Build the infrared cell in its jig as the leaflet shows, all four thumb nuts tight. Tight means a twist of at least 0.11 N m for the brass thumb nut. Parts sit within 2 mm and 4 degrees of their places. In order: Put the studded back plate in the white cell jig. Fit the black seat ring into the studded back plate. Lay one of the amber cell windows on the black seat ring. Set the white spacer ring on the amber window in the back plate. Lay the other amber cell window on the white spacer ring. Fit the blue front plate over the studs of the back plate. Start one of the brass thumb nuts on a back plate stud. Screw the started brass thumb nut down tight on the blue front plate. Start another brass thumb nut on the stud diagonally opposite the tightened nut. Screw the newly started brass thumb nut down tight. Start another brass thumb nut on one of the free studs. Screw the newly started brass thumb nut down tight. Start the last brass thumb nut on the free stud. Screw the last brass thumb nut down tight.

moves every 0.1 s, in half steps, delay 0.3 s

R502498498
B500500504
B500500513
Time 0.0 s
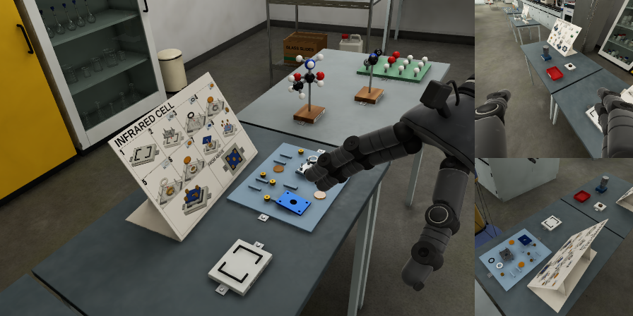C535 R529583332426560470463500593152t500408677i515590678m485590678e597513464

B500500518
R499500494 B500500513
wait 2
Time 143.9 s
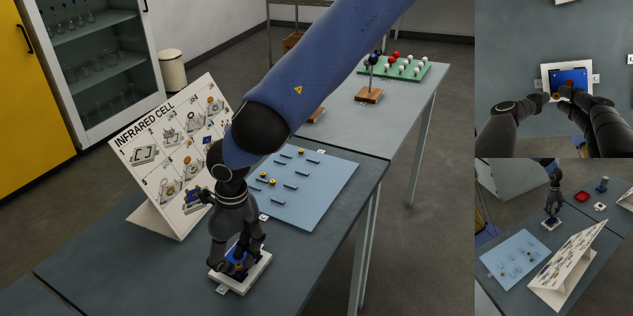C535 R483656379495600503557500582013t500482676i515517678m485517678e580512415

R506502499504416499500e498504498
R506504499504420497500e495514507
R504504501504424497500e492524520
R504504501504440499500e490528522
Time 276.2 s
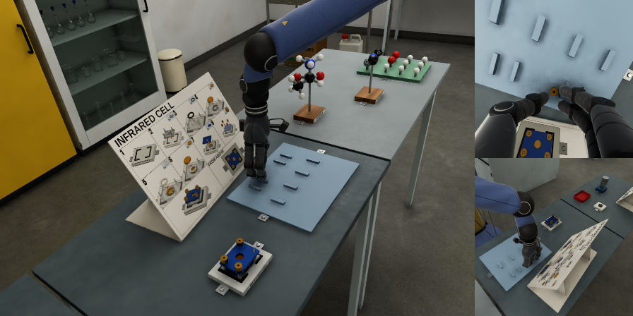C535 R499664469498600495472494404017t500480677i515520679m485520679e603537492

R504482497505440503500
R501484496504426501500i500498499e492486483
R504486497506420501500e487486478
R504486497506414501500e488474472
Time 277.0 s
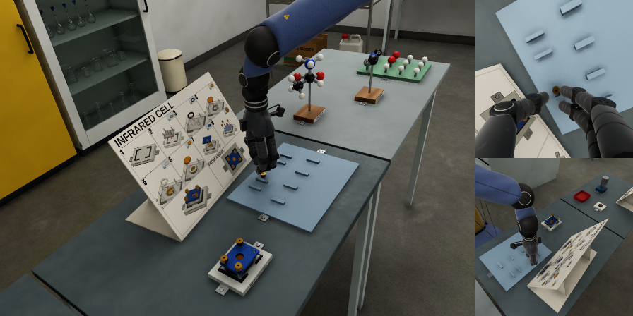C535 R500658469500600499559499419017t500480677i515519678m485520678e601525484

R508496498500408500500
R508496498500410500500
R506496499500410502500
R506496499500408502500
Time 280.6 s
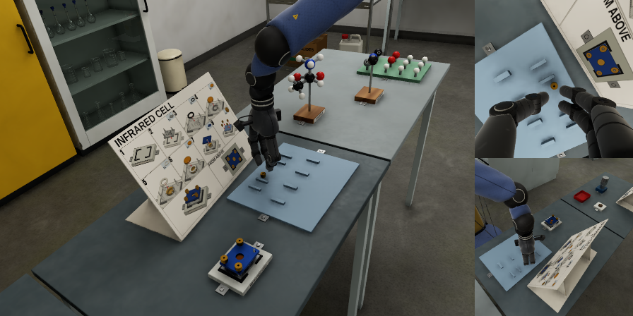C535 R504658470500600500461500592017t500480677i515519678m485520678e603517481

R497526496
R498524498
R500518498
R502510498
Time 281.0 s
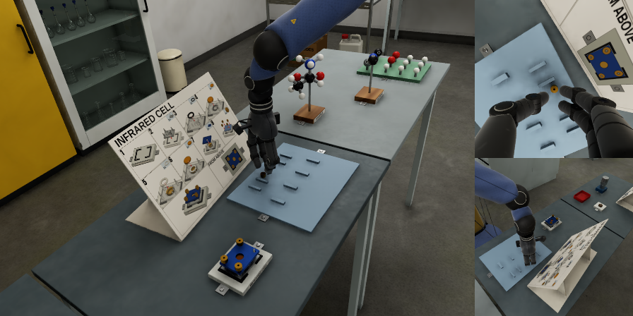C535 R503662469500600500461500592017t500480677i515519678m485520678e601520480

R502502498
hold
hold
Rt500505500i500494500m500495500
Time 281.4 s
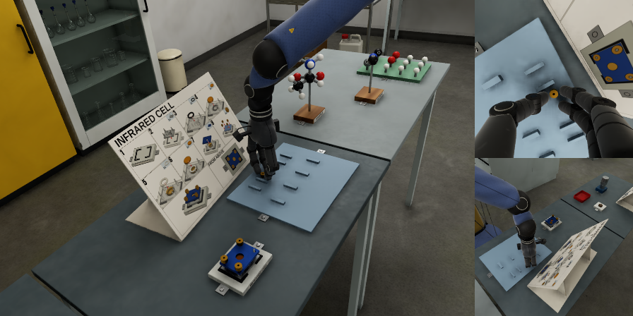C535 R502666469500600500461500592017t500480677i515519678m485520678e600522480

hold
Rt500505500i500494500m500494500
Rt500502500i500498500m500494500
Rt500500499m500494500
Ri500499499m500494500
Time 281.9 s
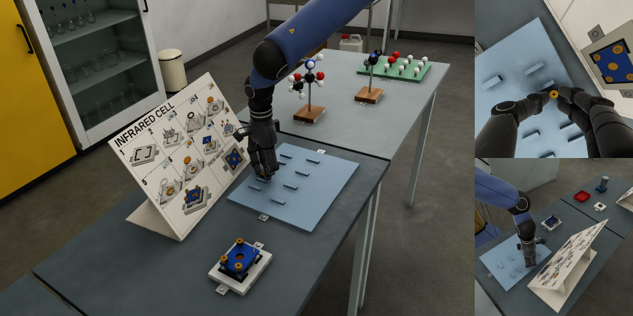C535 R502666469500600500461500592011t500483677i515516679m485517678e600522480

Rt500502499i500497499m500499499
Rt500505499i500495499m500498499
Rt500507498i500494498m500498498
R502494498
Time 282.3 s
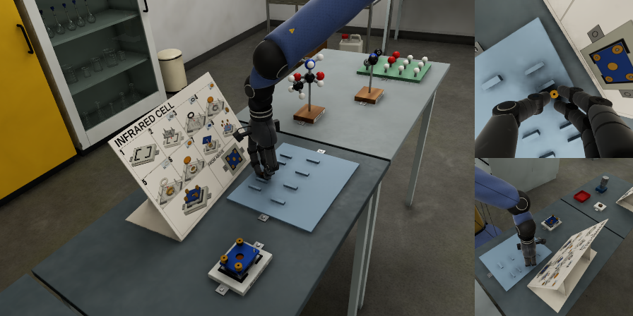C535 R502666469500600500461500592007t500483676i515515679m485510678e600522480

R502486498
R500474498t500504499
R499466496
R501464496
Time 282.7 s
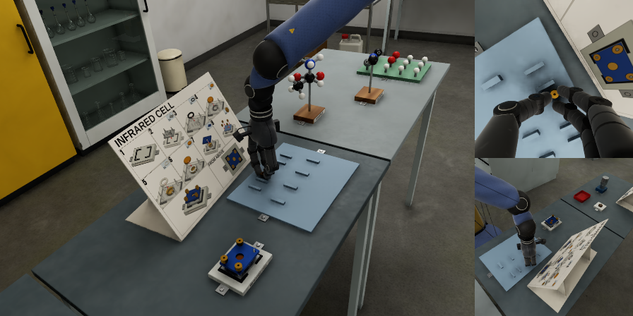C535 R503665469500600500461500592003t500485676i515515679m485507677e600521480

R502468498
R502478498
R502488498
hold
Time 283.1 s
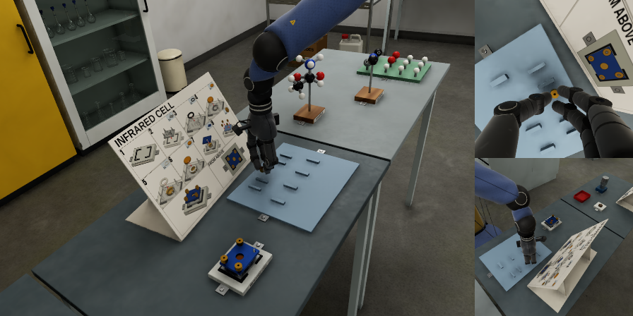C535 R502660469500600500462500592003t500485677i515515679m485507676e601518480

hold
hold
R501492494503498505500
R501486485505498515500
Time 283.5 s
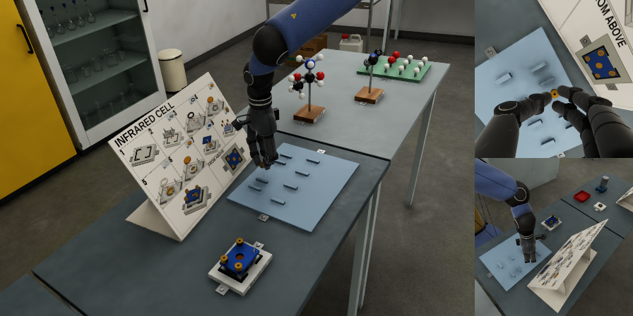C535 R502657469500600500461500592003t500485677i515515679m485507676e602516480

R501474465511496532500
R500462443514492548500
R498456415514490556500
R495456391512488559500
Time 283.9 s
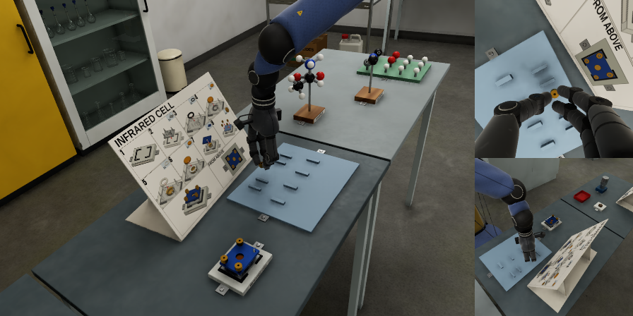C535 R502656468492600503461494592003t500485677i515515679m485507676e604515482

R492462377510488555500e516516529
R490466373506488550500e498532521
R488480376503486534500e476524491
R486488374499486515500e460512464
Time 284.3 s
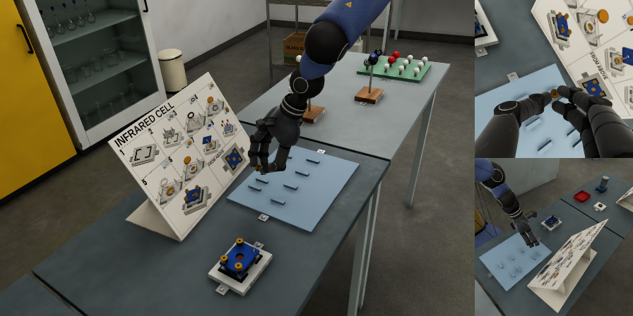C535 R500647449453588510461469587003t500485677i515515679m485507676e615506487

R485496372495486495500e452506445
R484502375495486478500
R482508383496488462500
R482518397497488447500
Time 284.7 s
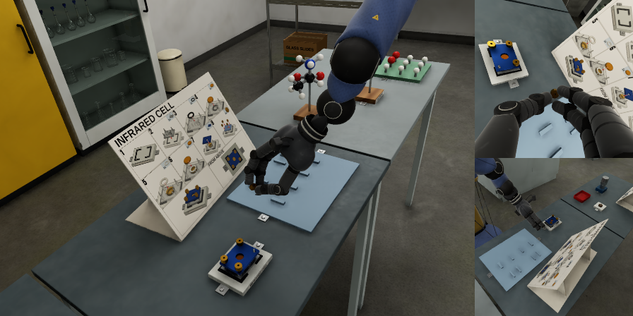C535 R497643422437577506460461583003t500485677i515515679m485507676e610509485

R483526422499488439500
R486528446501490438500
R491528469503494446500
R495526485503496458500
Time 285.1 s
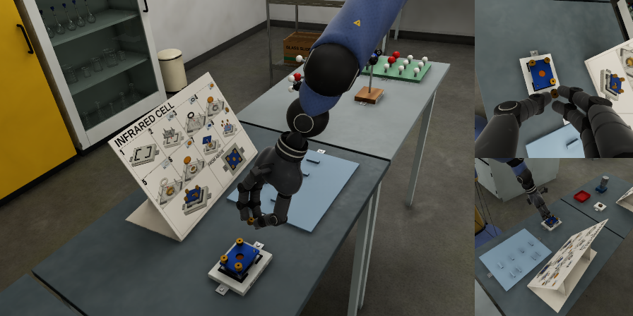C535 R494647399463593499443478579003t500485677i515515679m485507676e597510466

R499518496501498477500
R502510500500498492500
R502502502502500498500
hold
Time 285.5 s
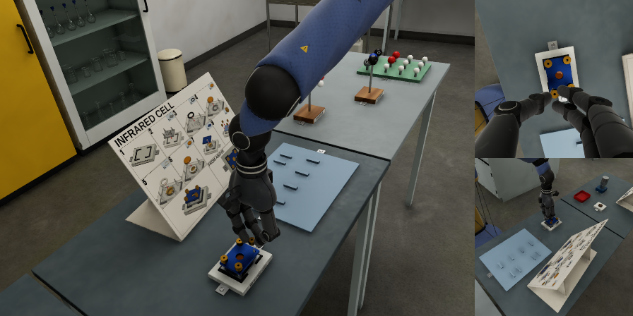C535 R493653393498600500435499576003t500485677i515515679m485507676e584517444

hold
hold
hold
hold
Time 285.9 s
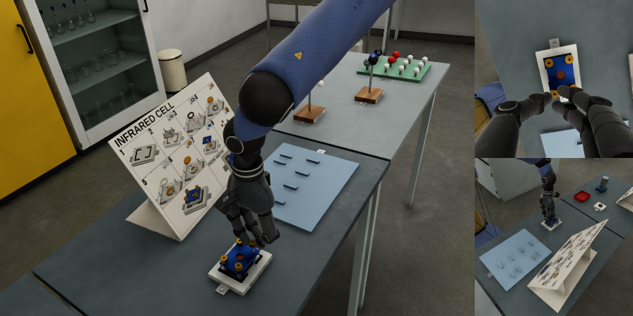C535 R493654393500600500435500576003t500485677i515515679m485507676e582519441

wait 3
R502502498
R504506497
R504510499
R504510499
R502510498
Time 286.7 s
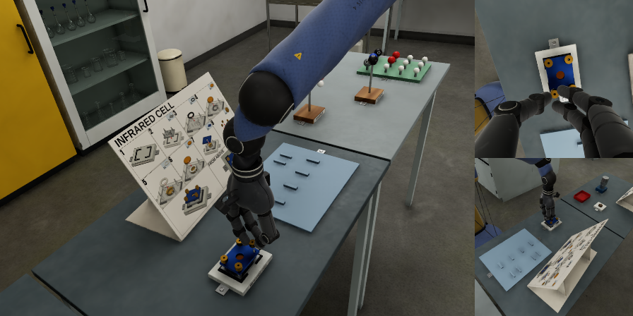C535 R493655393500600500435500576003t500485677i515515679m485507676e582519441

R502506498
R502504498
hold
hold
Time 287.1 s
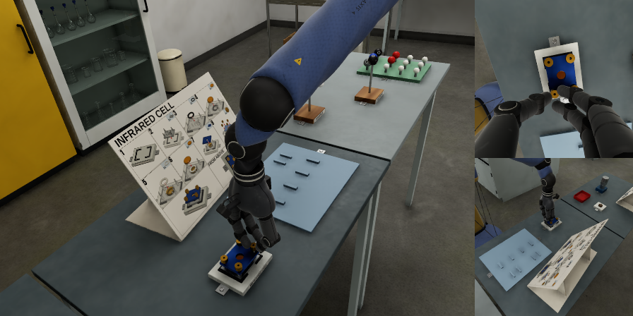C535 R494657393500600500435500576003t500485677i515515679m485507676e582520441

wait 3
R504498497500522500500
R503498495500548500500
R503498495500574500500
R503498493500594500500
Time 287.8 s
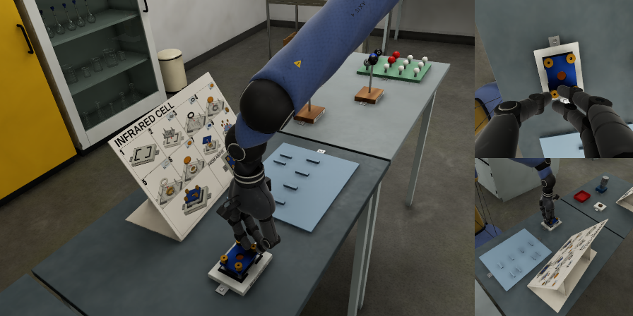C535 R494658393500600500436500577003t500485677i515515679m485507676e582521442

R501498494500604500500
R500498492500606500500
R498498492500606500500
R496498493500604500500
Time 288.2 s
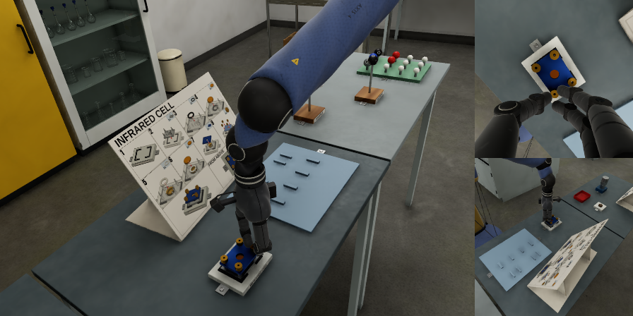C535 R494658392500600500481500598003t500485677i515515679m485507676e581527446

R497498495500604500500
R497500495500606500500
R495498497500606500500e493538504
R496498499500606500500
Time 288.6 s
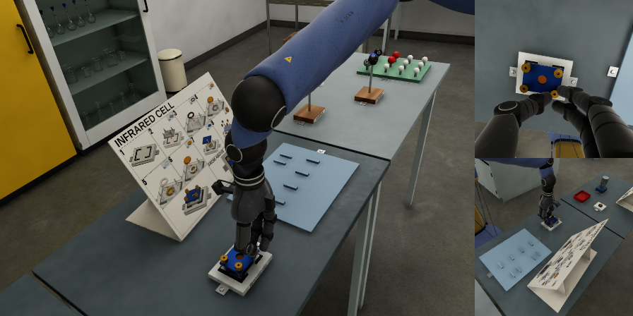C535 R493658391500600500556500583003t500485677i515515679m485507676e579537451

R496498499500604500500
R496498501500602500500
R496498501500600500500
R496498503500600500500
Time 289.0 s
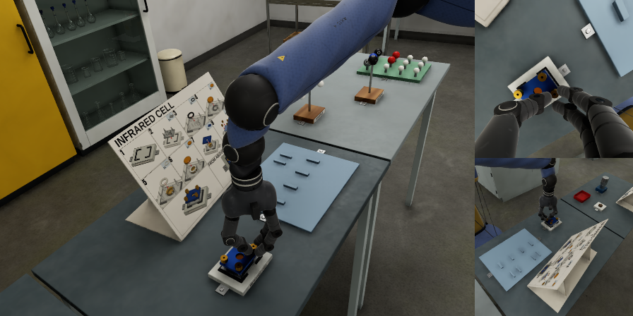C535 R492658390500600500598500518003t500485677i515515679m485507676e578545453

R498500502500600498500
R499498504500600498500
R501498504502598500500e498522498
R501498504502596500500e497510495
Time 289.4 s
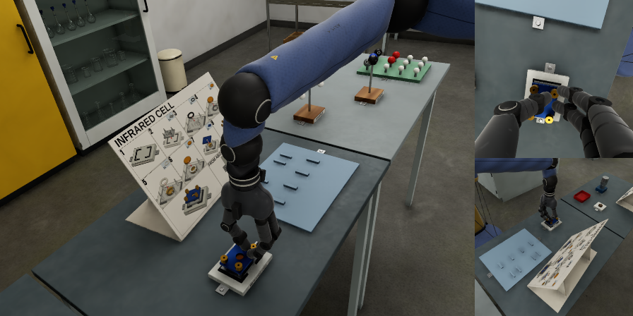C535 R491658391499600500584500445003t500485677i515514679m485507676e577553455

R503498504500596500500e497506496
R503498504500596500500e500502500
R503498505500596500500e500502500
R505498503500596500500e500502500
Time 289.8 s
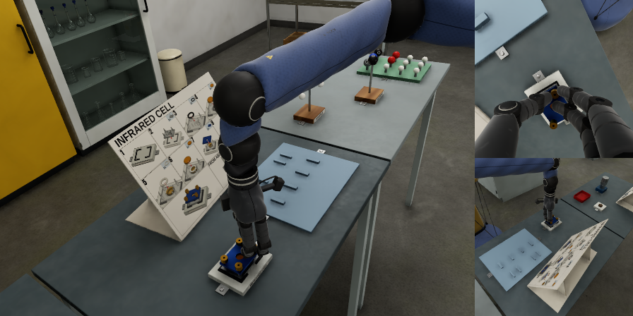C535 R490658392500600500516500401003t500485677i515515679m485507676e577558455

R507498503500596500500e500504502
R507498503500594500500e500504502
R506498501500594500500e500506502
R506498501500594500500e500506502
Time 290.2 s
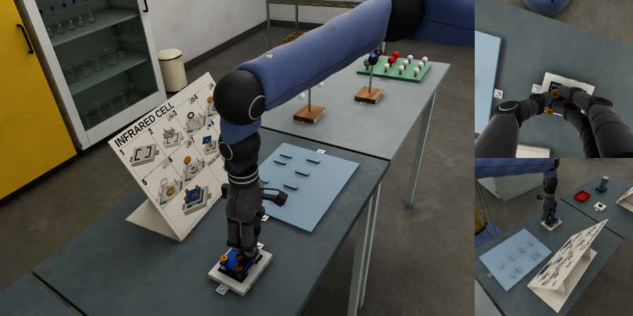C535 R491658393500600500455500411003t500486676i515515679m485507676e578557456

R506498501500592500500i500492497e500504502
R508498498500592500500e500504502
R508498498500590500500e500500500
R505498497500580500500e501478496
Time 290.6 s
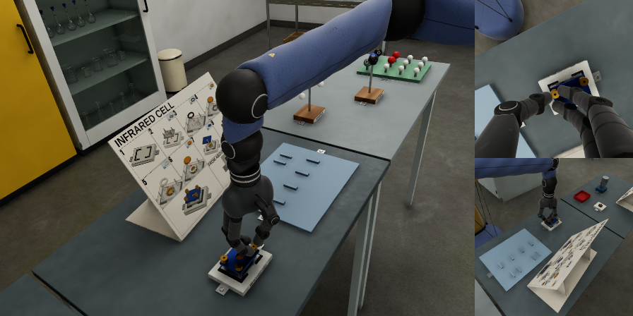C535 R492658394500600500405500470003t500486676i515515679m485507676e578557458

R505498497500564500500e502460491
R504496497500536500500
R502498498500512500500
hold
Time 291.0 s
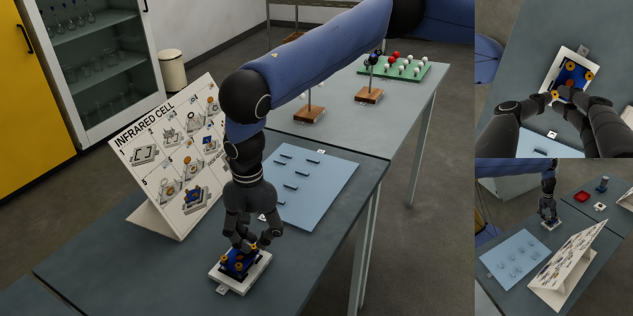C535 R493658394500600500403500526003t500486677i515515678m485507676e578555458

hold
Rt500503499i500494498e500496498
Rt500501499i500497499e499492494
R502496498500496500500t500499500i500501500e501482494
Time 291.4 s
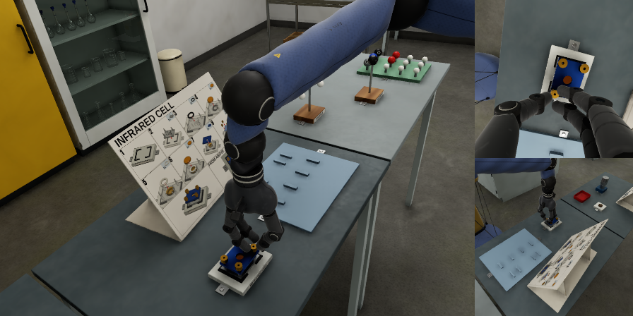C535 R493658394500600500409500541003t500486677i515515678m485507676e579552457

R503494495500482500500t500499500i500502500m500502500
R503490493500462500500t500497500i500503500m500504500
R502490491500434500500
R502490491500412500500t500498500e501468485
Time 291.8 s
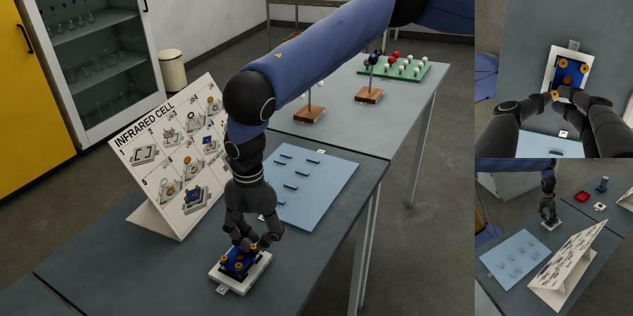C535 R493658394500600500408500540004t500485676i515516679m485507676e579549457

R501492496500402500500m500502500e500464482
R500494500500398500500i500499500m500504501e503462483
R500498502500398500500i500498499m500504501
R498498502500398502500m500504501
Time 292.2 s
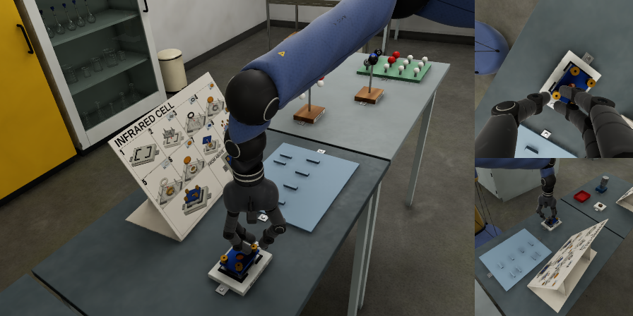C535 R493657393500600500400500496010t500482677i515518679m485511676e579544455

R498498500500398502500m500503501e501466477
R498496498502396500500
R498496498502394500500
R496498499500394500500e502464469
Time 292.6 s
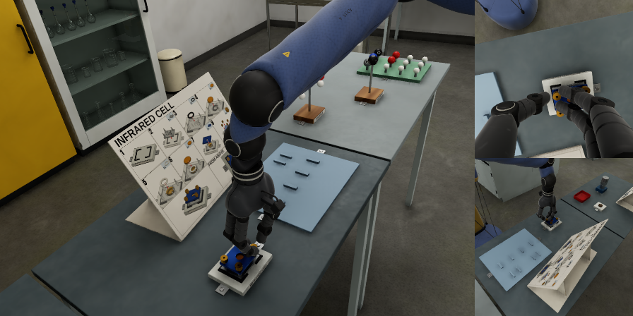C535 R493656393500600500438500421011t500482677i515517678m485515677e580533450

R496498499500394500500
R497496496500394500500
R497498496500392500500e502466461
R497496495500388502500
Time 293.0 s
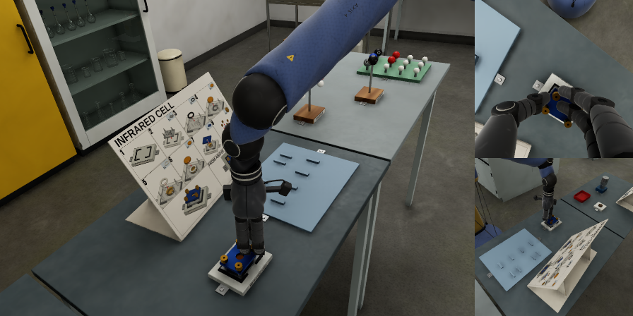C535 R492656393500600500513500401012t500482677i515517678m485516678e581524443

R499496494500388502500e504462452
R501498494500388500500
R501498494500386500500
R501496494500384502500e505466446
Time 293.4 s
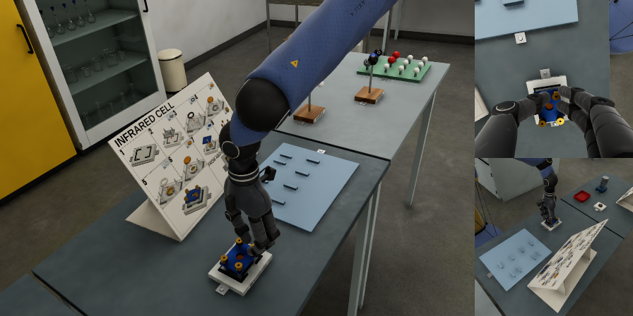C535 R491656393500600500575500434012t500482677i515517678m485516678e582517437

R503496493500384502500
R505496493500388500500
R503498495500396500500
R504498497500400500500e501494475
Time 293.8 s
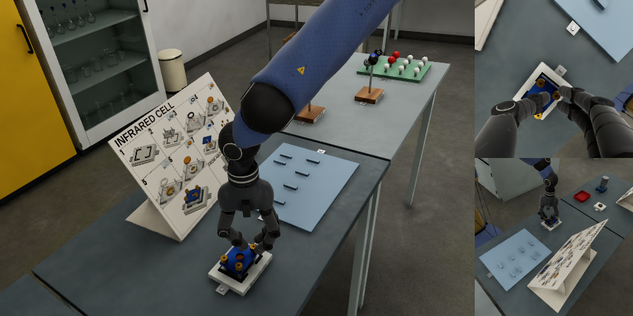C535 R491656392500600500599500513012t500482677i515517678m485516678e583508425

R505498497500402500500e499502496
R506498499500404500500e497506505
R506498499500404500500e497506505
R506500499500404500500e496506503
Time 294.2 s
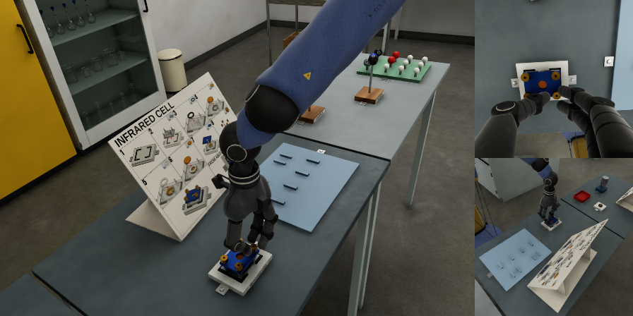C535 R492656391500600501552499586012t500482677i515517678m485516678e585503415

R506502499500406500500e496510509
R504504499500412500500e493520524
R504506501500424500500e491526533
R504504501500446500500e491522526
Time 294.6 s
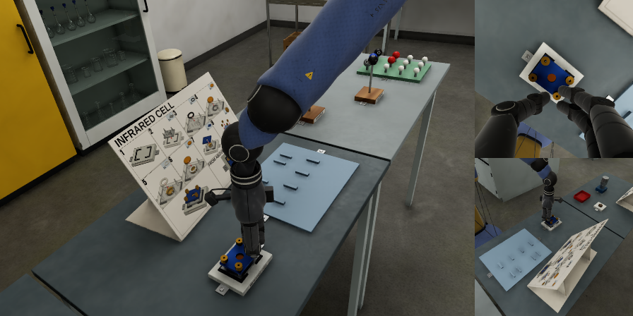C535 R493656391500600500482500598012t500482677i515517678m485516678e585503416

R502500500500468500500e493516516
R502498498500484500500
hold
hold
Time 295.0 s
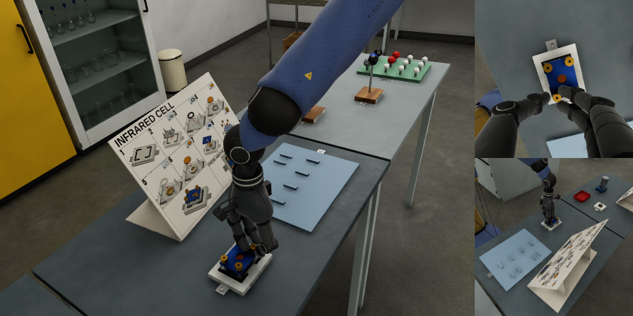C535 R493658391500600500440500580012t500482677i515517678m485516678e584505421

hold
hold
hold
Rt500503500i500498500m500498500e496512509
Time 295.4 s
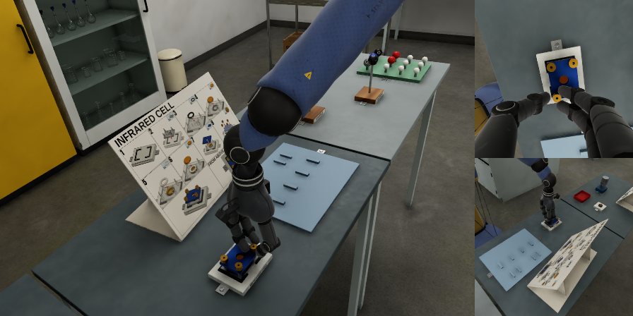C535 R493658391500600500434500575012t500482677i515517678m485516678e584506421

R502496500500502500500t500505500i500496500m500496500
R500496500500504500500t500505500i500496500
R500496498500510500500t500505500i500496500m500495500
R502498498500532500500t500501500i500495500m500495500
R500498498500558500500i500495500m500495500
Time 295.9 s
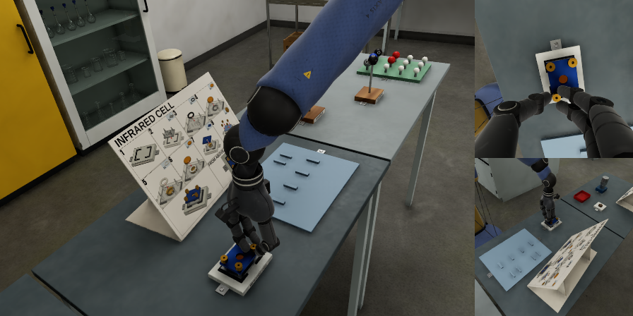C535 R493658392500600500436500576005t500486677i515514678m485514678e584506423

R498498498500582500500t500499500i500495500m500495500
R498498498500600500500t500503499i500499499m500498499
R498498498500608500500t500507498i500498498m500497498
R498498498500608500500t500508497i500498498m500496497
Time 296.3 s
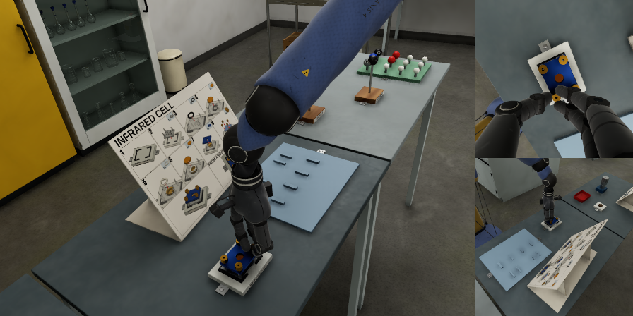C535 R493658391500600500462500592002t500486677i515511679m485511679e583509426

R498498500500608500500i500497499
R496498503500610500500m500495498
R498498502500610500500
R498498502500608500500t500505498
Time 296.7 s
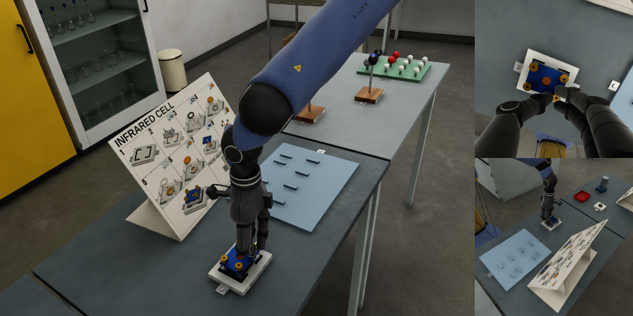C535 R492658391500600500540500592001t500487677i515510678m485511678e582517436

R500498502502608500500
R501498504500608498500
R501498504500606500500
R503498504500606500500e493544516
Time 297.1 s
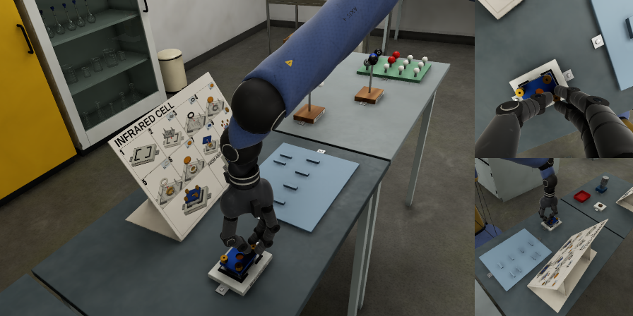C535 R491658392499600500597501524001t500487677i515510678m485511678e580530446

R503498504500604500500
R505498503500604500500
R504498501500602498500
R504498501500600498500
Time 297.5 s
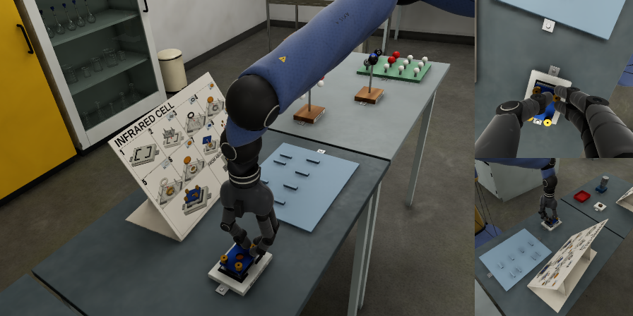C535 R491658393499600500590500456000t500487677i515509678m485511678e579537450

R504498501500598500500e495534507
R506498501500598500500
R506498499500598500500
R506498499500600500500t500505498
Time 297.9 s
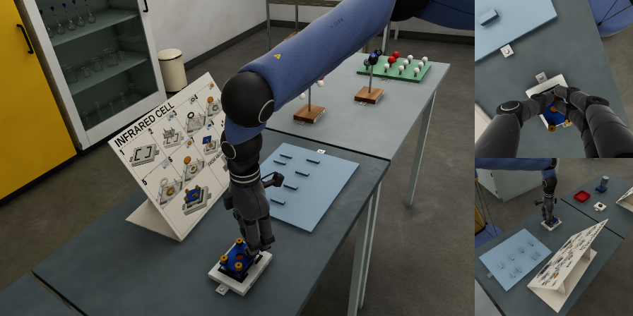C535 R492658393500600500534500406000t500488677i515509678m485512678e579546455

R505498497500598500500e496528501
R504498497500596500500
R503498495500596500500
R503498495500596500500e495522495
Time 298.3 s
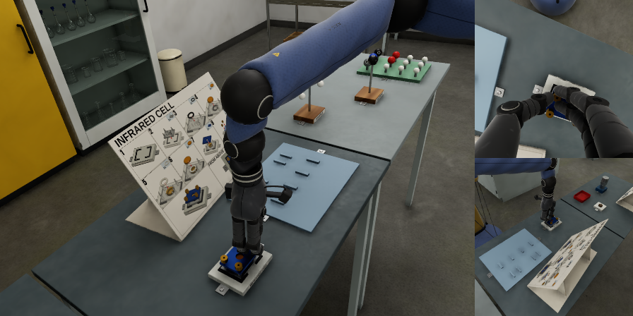C535 R493658394500600500462500408000t500489676i515510678m485512679e579553458

R501498496500594500500e496504493
R501498496500594500500e496502493
R501498496500594500500e496502493
R499498496500590500500e499494494
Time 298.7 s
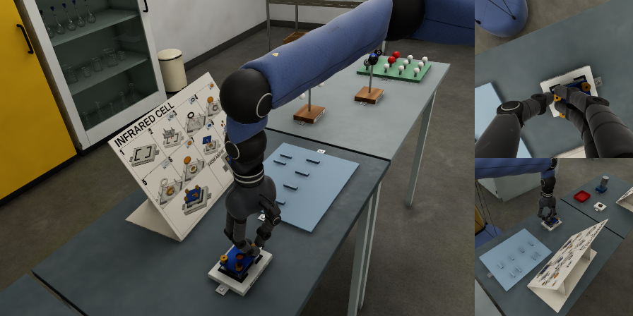C535 R493658393500600500410500455000t500489676i515510678m485512679e578558458

R500498498500580500500e500470490
R500498498500560500500e499462486
R500498500500532500500
hold
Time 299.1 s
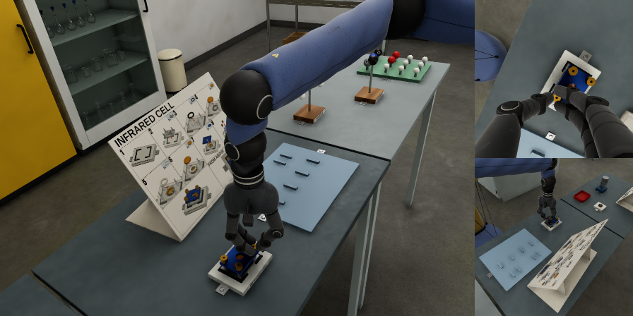C535 R493658392500600500404500528000t500488676i515509678m485511678e578555457

hold
Re498488492
R502496500502494502500t500503499i500500499m500497499
R502494500502480502500t500499499i500504500m500502499e500480492
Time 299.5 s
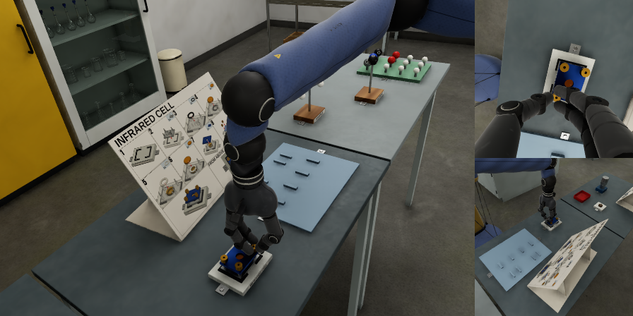C535 R493658392500600500409500542000t500488677i515509677m485511678e578552456

R500490502500462500500t500495500i500507501m500505500
R501488504500434500500t500494500i500507501m500506500
R502490502500410500500i500506501e501466487
R502494500500398500500t500498500m500502500e503460485
